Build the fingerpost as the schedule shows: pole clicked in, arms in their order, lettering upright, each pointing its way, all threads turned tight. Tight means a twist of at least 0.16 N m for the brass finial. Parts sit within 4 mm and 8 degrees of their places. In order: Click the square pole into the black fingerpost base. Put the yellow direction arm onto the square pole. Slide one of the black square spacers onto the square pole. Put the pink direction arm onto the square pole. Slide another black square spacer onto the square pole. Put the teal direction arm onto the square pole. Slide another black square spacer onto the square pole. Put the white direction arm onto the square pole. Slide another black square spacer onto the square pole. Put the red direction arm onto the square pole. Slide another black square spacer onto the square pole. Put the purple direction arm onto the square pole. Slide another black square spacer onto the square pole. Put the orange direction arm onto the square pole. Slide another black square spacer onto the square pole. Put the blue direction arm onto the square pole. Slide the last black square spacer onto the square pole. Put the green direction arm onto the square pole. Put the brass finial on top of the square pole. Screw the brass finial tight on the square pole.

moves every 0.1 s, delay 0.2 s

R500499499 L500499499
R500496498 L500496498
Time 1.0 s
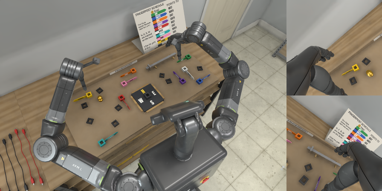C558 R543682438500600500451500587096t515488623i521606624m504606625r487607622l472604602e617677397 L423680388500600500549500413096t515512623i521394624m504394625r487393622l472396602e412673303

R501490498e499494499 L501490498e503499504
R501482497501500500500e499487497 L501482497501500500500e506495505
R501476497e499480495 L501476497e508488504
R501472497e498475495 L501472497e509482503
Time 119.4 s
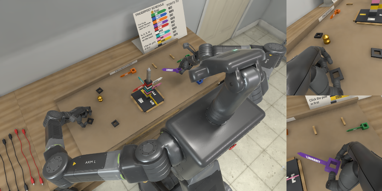C558 R553712427453581465504541591016t517525607i517567608m506544564r490541557l478541552e653657406 L423740362543590490476500403026t516482606i516425608m506457574r490459566l479461560e428670281

R478460494500460500500
R478461494500460500500e467502523
R478460494500460500500
R478461493500460500500
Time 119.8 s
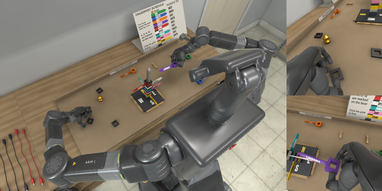C558 R545696425479581446455541579016t517525607i517567608m506544563r490542556l478542551e645658412 L423740362543590490476500403026t516482606i516425608m506457574r490459566l479461560e428670281

R478460492500460501500
R478462492500461501500
R475464490500461500500
R471469488500461500500
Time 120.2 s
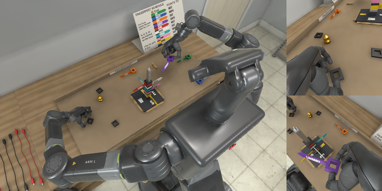C558 R537680422511581443419541543016t517525607i517567608m506544563r490542556l478542551e627658422 L423740362543590490476500403026t516482606i516425608m506457574r490459566l479461560e428670281

R463478484500461500500e431485509
R456488481500461503500e433481503
R450497478497462515500e444493498
R450504479492465527500
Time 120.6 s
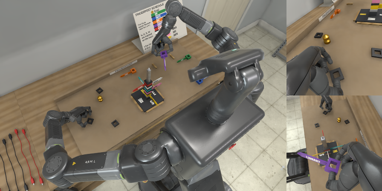C558 R525669418539581456409540493016t517525607i517567608m506544563r490542556l478542551e601653428 L423740362543590490476500403026t516482606i516425608m506457574r490459566l479461560e428670281

R459509482489472528500
R469507488489480523500
R484504494493490513500
R495501497
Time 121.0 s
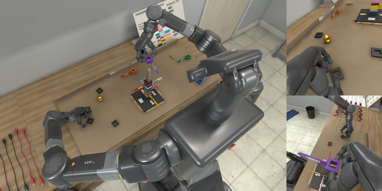C558 R505671410530588464414508449016t517525607i517567608m506544563r490542556l478542551e581655426 L422740362543590490476500403026t516482606i516425608m506457574r490459566l479461560e428670281

hold
hold
hold
hold
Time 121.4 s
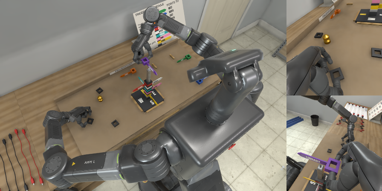C558 R502672409525589462417500444016t517525607i517567608m506544563r490542556l478542551e577658425 L422740362543590490476500403026t516482606i516425608m506457574r490459566l479461560e428670281

hold
R503499501
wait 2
R502499500500499500500
hold
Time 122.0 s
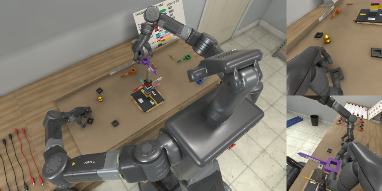C558 R502672409525589462417500444016t517525607i517567608m506544563r490542556l478542551e578659425 L422740362543590490476500403026t516482606i516425608m506457574r490459566l479461560e428670281

hold
R506499491499500500500 L501505500
R511500484498499499500 L501511500
R513500482498499498500 L502513499
